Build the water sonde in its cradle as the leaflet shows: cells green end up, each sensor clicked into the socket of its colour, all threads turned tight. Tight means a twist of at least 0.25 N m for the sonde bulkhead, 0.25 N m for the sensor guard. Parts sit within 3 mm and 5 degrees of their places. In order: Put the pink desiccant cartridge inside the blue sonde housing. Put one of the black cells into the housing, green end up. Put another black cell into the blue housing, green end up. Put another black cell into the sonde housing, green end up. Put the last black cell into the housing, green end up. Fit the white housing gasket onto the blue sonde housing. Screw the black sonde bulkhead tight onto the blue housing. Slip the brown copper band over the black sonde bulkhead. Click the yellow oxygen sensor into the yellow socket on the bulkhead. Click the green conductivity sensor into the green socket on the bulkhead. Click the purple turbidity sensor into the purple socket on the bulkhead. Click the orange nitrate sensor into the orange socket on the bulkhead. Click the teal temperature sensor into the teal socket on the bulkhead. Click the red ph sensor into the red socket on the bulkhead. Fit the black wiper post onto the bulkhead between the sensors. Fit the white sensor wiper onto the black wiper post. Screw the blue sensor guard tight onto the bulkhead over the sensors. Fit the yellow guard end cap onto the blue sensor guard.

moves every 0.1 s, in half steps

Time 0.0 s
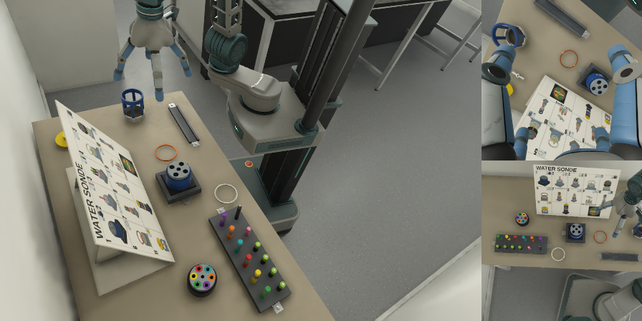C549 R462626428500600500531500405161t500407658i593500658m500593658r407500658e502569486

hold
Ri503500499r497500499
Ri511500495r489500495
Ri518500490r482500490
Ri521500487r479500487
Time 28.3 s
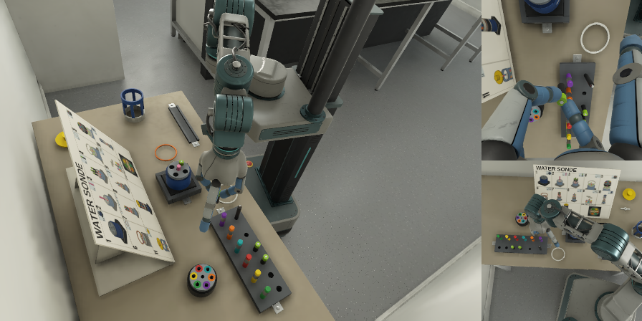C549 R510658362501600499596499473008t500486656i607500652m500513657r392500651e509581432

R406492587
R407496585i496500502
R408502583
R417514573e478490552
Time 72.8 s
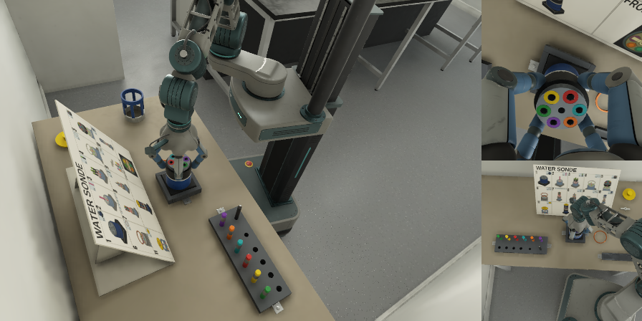C549 R483676392500600500494500600069t500456656i543500657m500544657r455500657e498569449

R501502503500528500500m497462485
Rm497462485
Rm497462485
Rt500521494i468500487m497467488r534500487
Rt500509498i486500496m499486496r515500496
R501500503t500499500i501500500m500501500r499500500
Rt500497500i503500500m500503500r497500500
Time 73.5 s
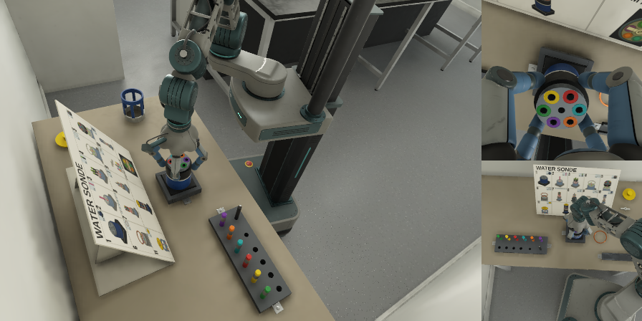C549 R483676393500600500500500600073t500455657i545500657m500546657r454500657e498569449

R501500503500496500500t500496500i504500500m500505500r496500500
R502500501500462500500t500497500i503500500r497500500
R500500500500422500500t500498500
R501500498500400500500i503500500m500501500
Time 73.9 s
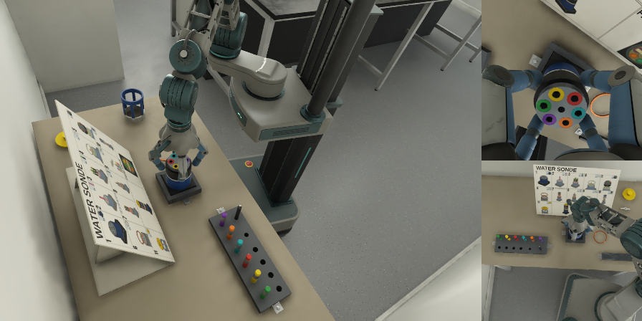C549 R483676393500600500463500593080t500451657i548500657m500550657r451500657e498568449

R501500498500394500500t500499500m500501500r499500500e502502501
R501500498500392500500t500498500
R500500500500392500500r499500500
R498500499498392499500t500499501m500501501
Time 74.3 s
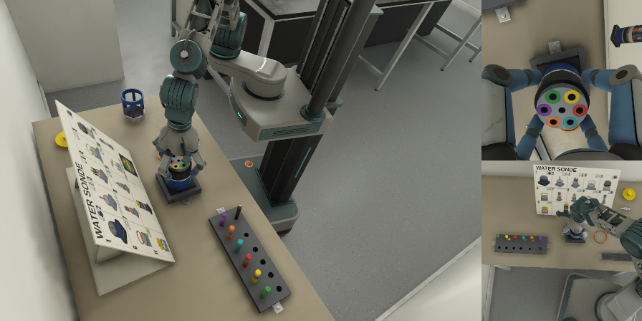C549 R483676392500600500407500537082t500449657i550500657m500550657r450500657e498568449

R500500500500392500500
R502500501500394500500e502504504
R500500500500394500500
R500500500500394500500
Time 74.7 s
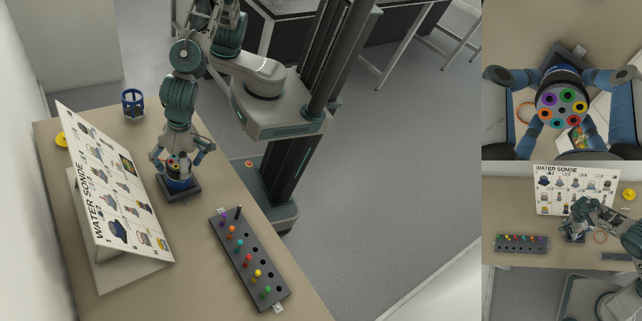C549 R483676393500600500409500459083t500449658i550500657m500551658r450500657e498568449

R500500500500392500500
R500500500500392500500
R500498500500394500500
R500500500500394500500
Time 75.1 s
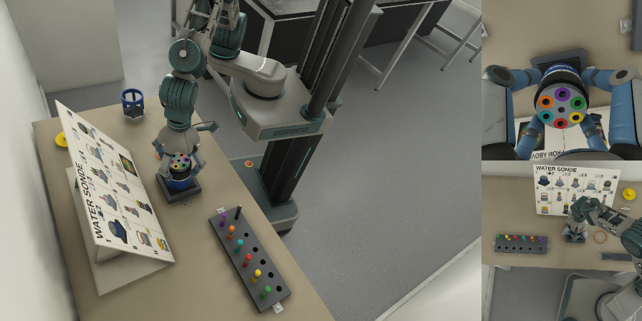C549 R483676392500600500466500406083t500449658i550500657m500551658r450500657e498568449

R500500500500394500500
R500500500500392500500e500502500
R500500500499392502500
R500500500499394502500
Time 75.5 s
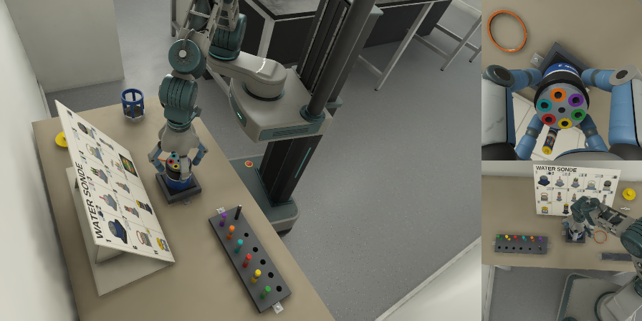C549 R483676393500600499544499410083t500449658i550500657m500551658r450500657e497568449

R500498500500396500500
R500500500502430501500
R500500500502472501500
R500500500500494500500
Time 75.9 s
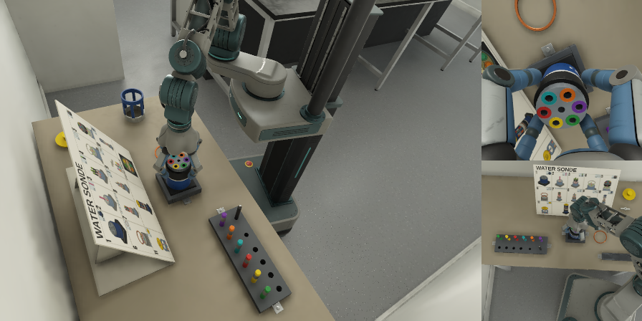C549 R483676393500600500577500436083t500449658i550500657m500551658r450500657e497567448

R500500500
Rt500504500i497500501m500496500r503500501
Rt500505500i495500501m500495500r504500501
Rt500505500i495500500m500495500r504500500
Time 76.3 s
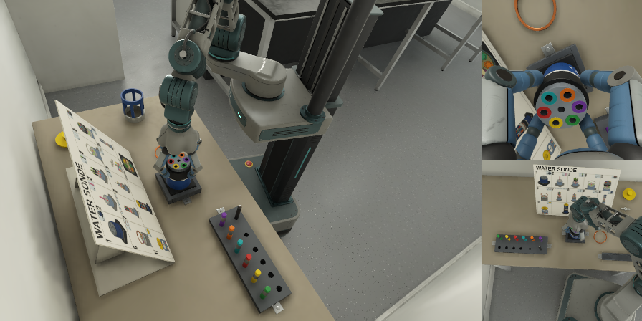C549 R483676392500600500577500436076t500453658i547500658m500548658r452500658e497567448

Rt500505500i495500500m500494500r505500500
Rt500501500i494500500m500494500r505500500
Rt500501500i499500500m500499500r501500500
R500502500t500509498i487500497m500487497r513500497
R500504500t500520494i472500491m500473491r527500491
R500504500t500528490i460500483m500460483r540500484
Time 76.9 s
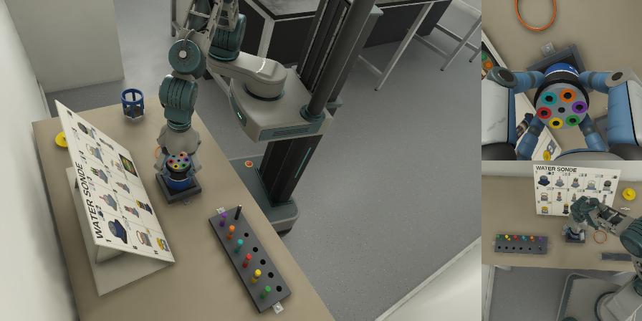C549 R483676393500600500577500436070t500455657i544500658m500544658r455500657e497567448

R500504500r538500484
Rt500526491
hold
R500504500500504500500
R500502500500536500500
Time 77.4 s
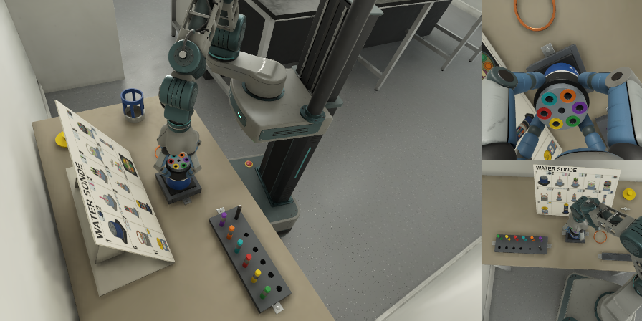C549 R483676393500600500574500433069t500456657i544500657m500544657r456500657e497567448

R500502500500578500500
R500504500500602500500
R500504500500608500500
R500502500500608500500
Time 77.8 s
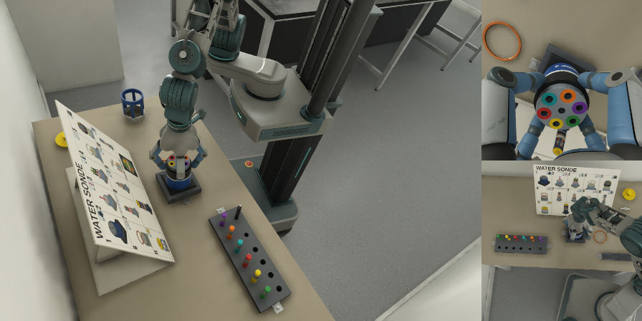C549 R483676393500600499520499402069t500456657i544500657m500544657r456500657e497567448

R500502500501608498500
R500504500501610498500
R500504500500608500500
R500502500500606500500
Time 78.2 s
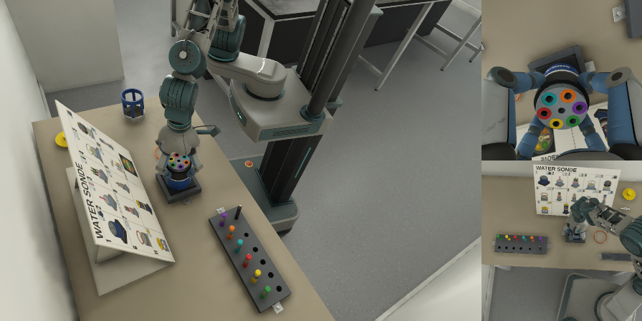C549 R483676393500600499435499424069t500456657i544500657m500544657r456500657e497566448

R500502500501606498500
R500502500501608498500
R500504500500608500500
R500504500500606500500
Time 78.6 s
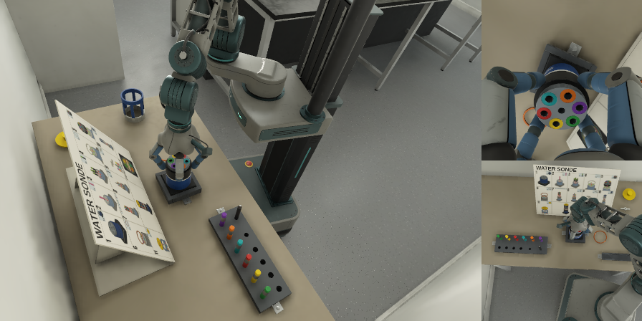C549 R483676393500600500400500494069t500456657i544500657m500544657r456500657e497566447

R500502500500606500500
R500502500501608498500
R500504500501608498500
R500504500500606500500
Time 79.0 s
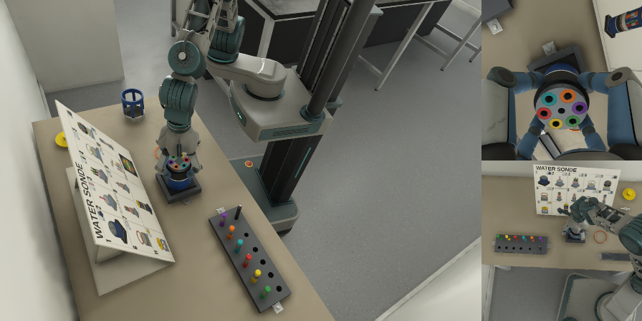C549 R483677393500600500427500568069t500456657i544500657m500544657r456500657e497566446

R500502500500606500500
R500502500500608500500
R500504500500604500500
R500502500498572499500
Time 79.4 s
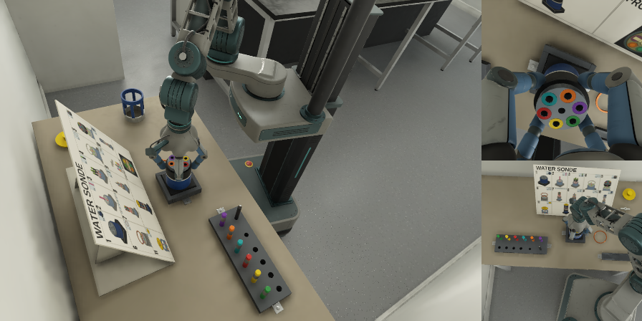C549 R483677393500600500494500600069t500456657i544500657m500544657r456500657e497565446

hold
R500502500500504500500
hold
Rt500522493i467500487m500467487r533500488
R500500500t500509498i486500496m500486496r514500496
R500498500t500499500i501500500m500501500r499500500
Rt500497500i503500500m500503500r497500500
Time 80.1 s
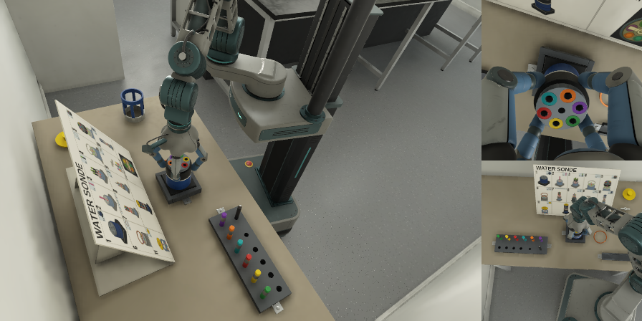C549 R483677393500600500500500600070t500456657i544500657m500544657r455500657e497565446

R501498498500496500500t500496500i504500500m500504500r496500500
R501498498500460500500t500495500i506500500m500506500r495500500
R500500500500414500500
R499500502500390500500i503500500m500503500
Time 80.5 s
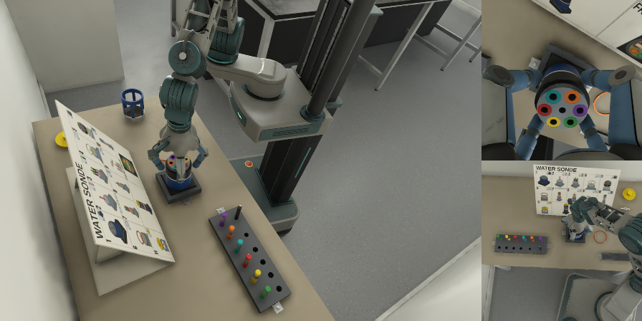C549 R483676392500600500469500595082t500450657i550500657m500550657r450500657e497565446

R500500500498384499500
R500500500498382499500
R500500500500382500500
R500500500500382500500
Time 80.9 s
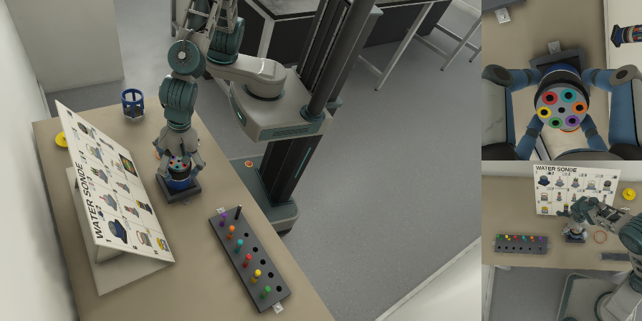C549 R483676392500600500407500537083t500449657i551500657m500551657r449500657e497565446

R500500500500382500500
R500500500500384500500e500508507
R500500500500384500500
R501500503500382500500
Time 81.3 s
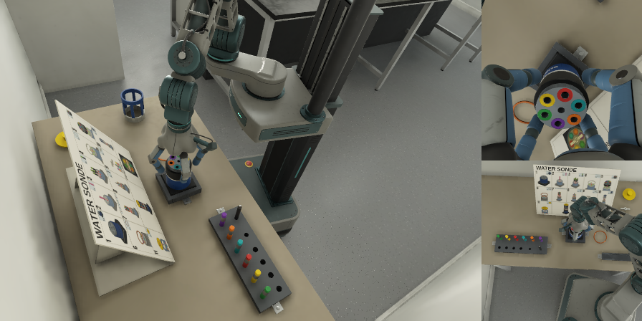C549 R483676393500600500412500452083t500449657i551500657m500551657r449500657e497566447

R500500500500382500500
R500500500500382500500
R500500500500384500500
R500500500500384500500
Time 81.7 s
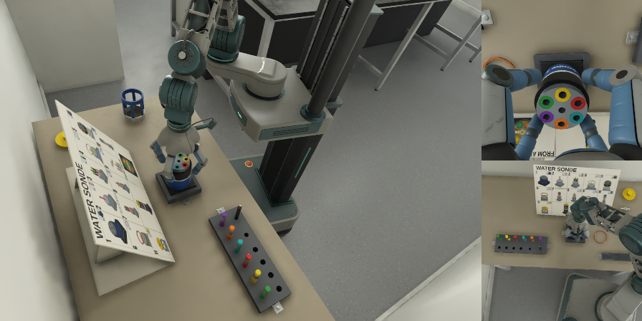C549 R483676393500600500481500402083t500449657i551500657m500551657r449500657e497565446

R500500500500382500500
R500500500499382502500
R500500500499386502500
R500500500500422500500
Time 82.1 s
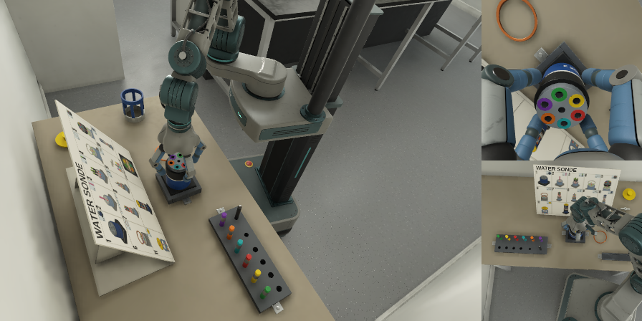C549 R483676393500600500563500423083t500449657i551500657m500551657r449500657e497565446

R500500500500468500500
hold
hold
Rt500503500i497500500m500496500r503500500
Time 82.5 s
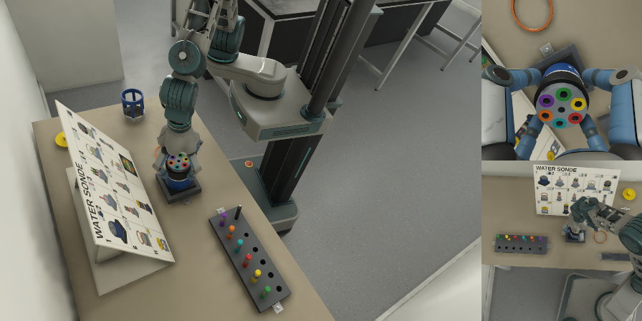C549 R483676392500600500574500432083t500449657i551500657m500551657r449500657e497565446

Rt500505500i495500500m500495500r505500500
hold
Rt500504500i495500500m500495500r505500500
Rt500505500i495500500m500495500r505500500
Rt500499500i495500500m500495500
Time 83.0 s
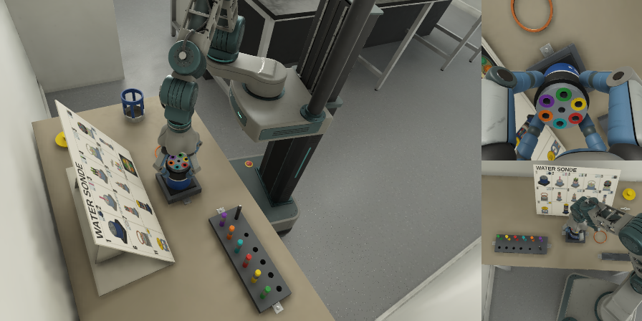C549 R483676392500600500573500432073t500454657i545500658m500545658r455500658e497565446

Rt500507499i489500498m500489498r511500498
R500502500t500516495i474500492m500474492r525500492
R500504500t500526491i462500484m500462484r538500484
R500504500t500525491i462500484m500462484r538500484
R500504500
hold
R500504500500504500500
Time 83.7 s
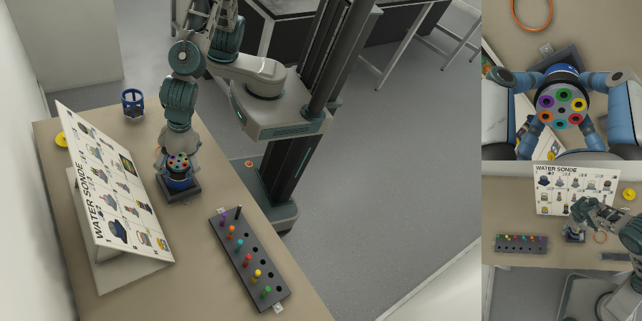C549 R483677393500600499573500432069t500456656i544500657m500544657r456500657e497565446

R500504500500534500500
R500502500500572500500
R500502500501594498500
R500504500501598498500
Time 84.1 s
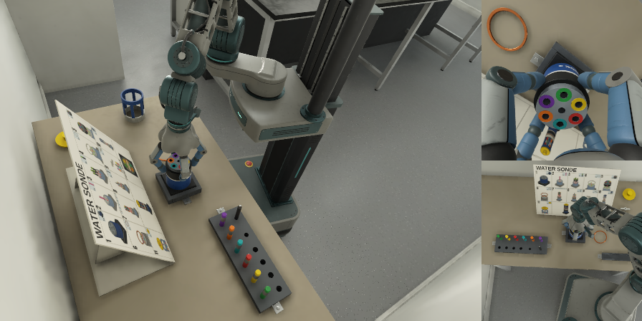C549 R483677393500600500529499404069t500456656i544500657m500544657r456500657e497565446

R500504500502600501500
R500502500502600501500
R500502500500600500500
R500504500498600499500
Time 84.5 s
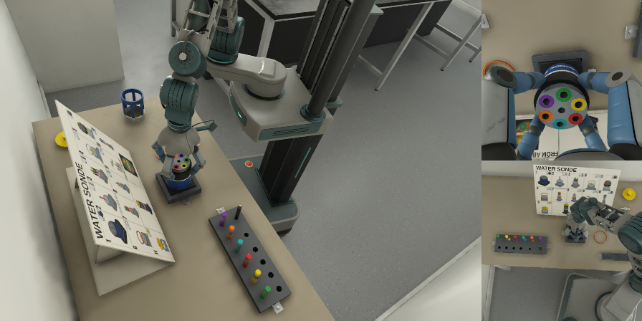C549 R483677393500600500457499410069t500456656i544500657m500544657r456500657e497564445

R500502500501598498500
R500502500501598498500
R500504500500600500500
R500504500500600500500
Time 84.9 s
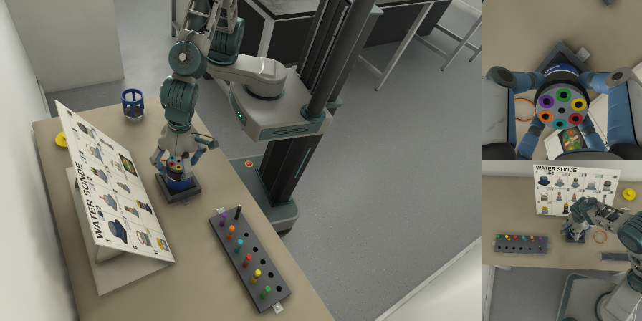C549 R483677393499600500407499463069t500456656i544500657m500544657r456500657e497564445

R500502500501598498500
R500502500499598497500
R500502500498598499500
R500502500500598500500
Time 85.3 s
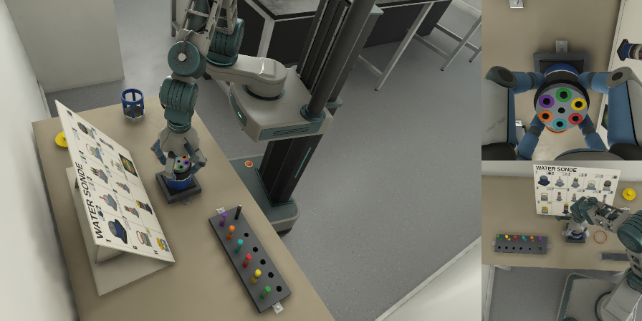C549 R483677393500600500406500535069t500456656i544500657m500544657r456500657e497563444

R501502498500586500500
R500504500500570500500
R500502500498554499500
R500502500498540499500
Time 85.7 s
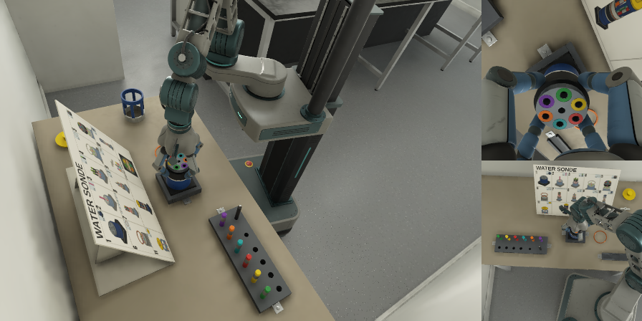C549 R483677393500600500434500575069t500456656i544500657m500544657r456500657e497562443

R500502500500530500500
R501504498500524500500
R500504500498518499500
R500502500498514499500
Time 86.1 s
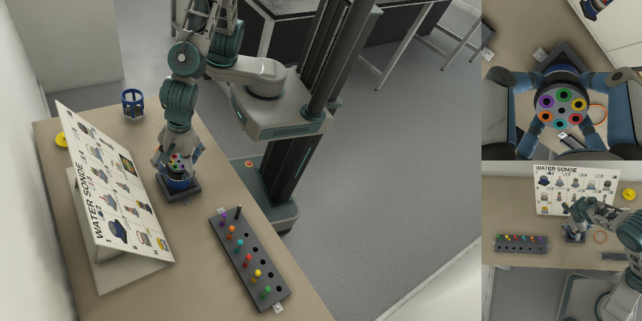C549 R483677393500600500446500584069t500456656i544500657m500544657r456500657e497562443

R500502500500514500500
R500502500500514500500
R500504500498514499500
R500502500498514499500
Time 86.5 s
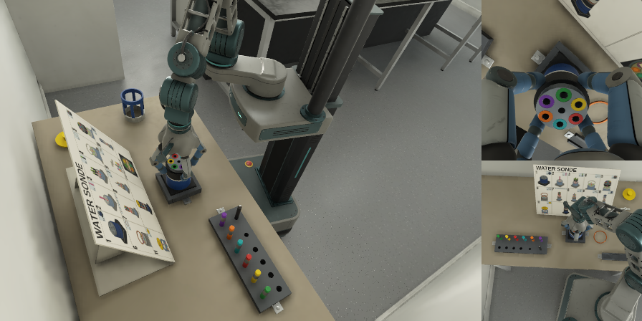C549 R483677393500600500456500590069t500456656i544500657m500544657r456500657e497562443

R500502500500512500500
R500504500500508500500
hold
R500502500498506499500
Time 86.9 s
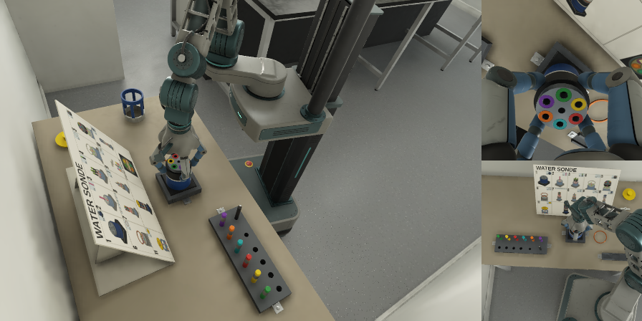C549 R483677392500600500460500592069t500456656i544500657m500544657r456500657e497562443

hold
R500502500500506500500
R500504500500506500500
R500504500500508500500
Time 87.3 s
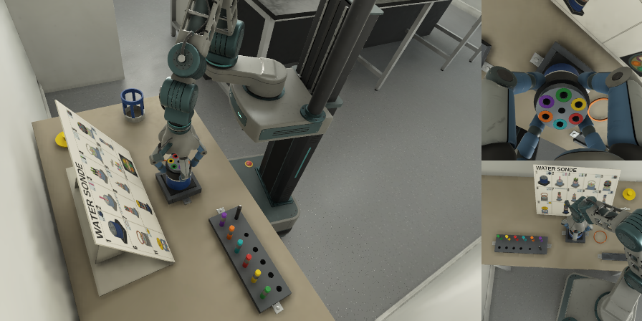C549 R483677392500600500464500593069t500456656i544500657m500544657r456500657e497562443

hold
R500500500500498500500
hold
hold
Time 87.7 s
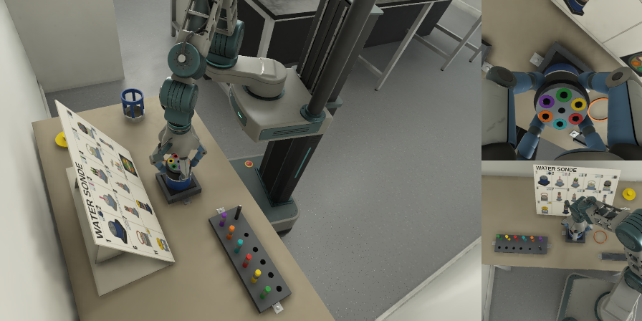C549 R483677392500600501463499593069t500456656i544500657m500544657r456500657e497562443

hold
hold
Rt500512497i480500494m500480494r520500494
R500500500500498500500t500501500i501500500m500501500r501500500
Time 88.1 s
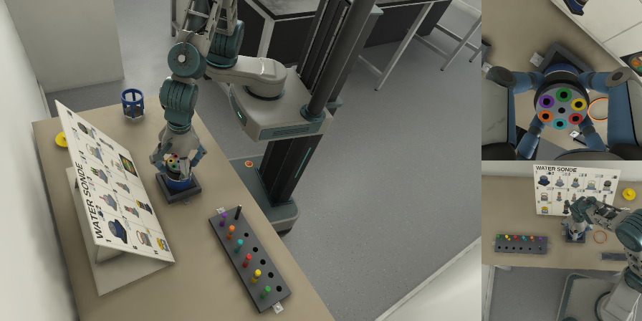C549 R483677392500600501463499593070t500456656i544500657m500544657r456500657e497562443

Rt500498500i502500500m500502500r498500500
R500494500t500496500i504500500m500504500r496500500
R500466500t500492500i508500500m500508500r492500500
R499436502t500491500i508500500m500509500r491500500
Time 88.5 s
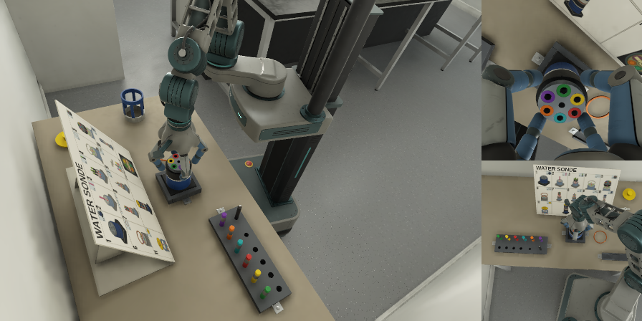C549 R483672392500600501463499593082t500450657i550500657m500550657r450500657e497561444

R494420513500494500500t500495501i506500500m500506500r494500500
R485420531500486500500i502500500r498500500
R467442569500474500500
R451474604501466498500
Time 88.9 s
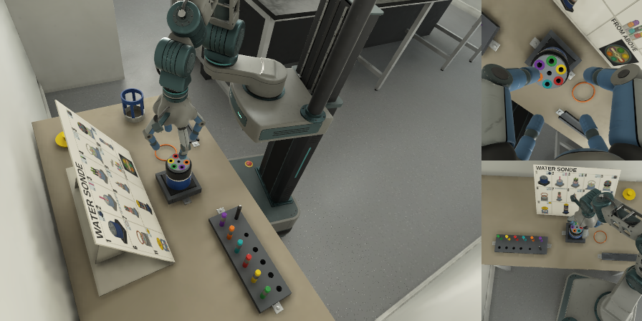C549 R478658403500600500450500586089t500446658i554500657m500554657r446500657e499555458

R448520614501460498500
R452560603500458500500
R465590575502460501500
R477602550502466501500
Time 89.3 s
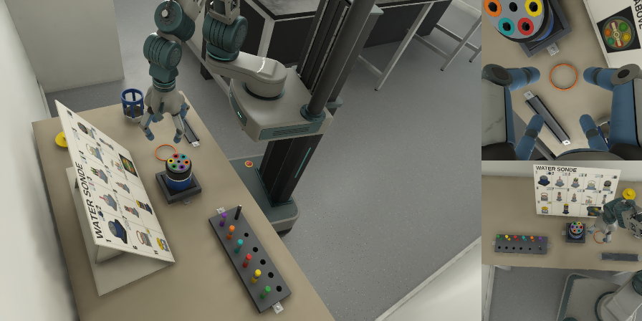C549 R469672422500600500427500568089t500446658i554500657m500554657r447500657e496556467

R488590526502474501500
R495564511500484500500
R499532504
R502510501500498500500
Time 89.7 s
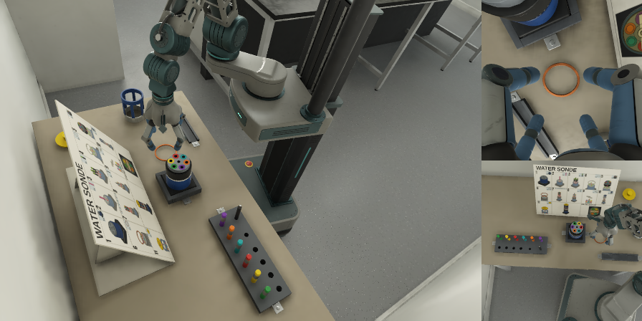C549 R468684425500600501420500560089t500446658i554500657m500554657r447500657e490560461

hold
hold
R498500499
hold
R500492500500516500500t500505500i495500500m500495500r505500500
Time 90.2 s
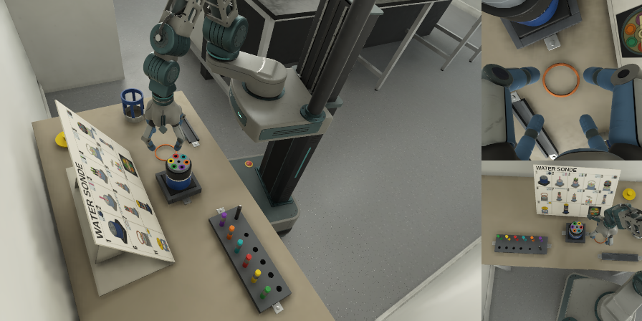C549 R468684425500600501421500561089t500446658i554500657m500554657r447500657e490560460

R501480498499546502500e511494517
R501482498499568502500t500505500i495500500m500495500e509496515
R502500501500576500500t500505500i495500500m500495500r505500500
R500522500500584500500t500505500i495500500m500495500r505500500
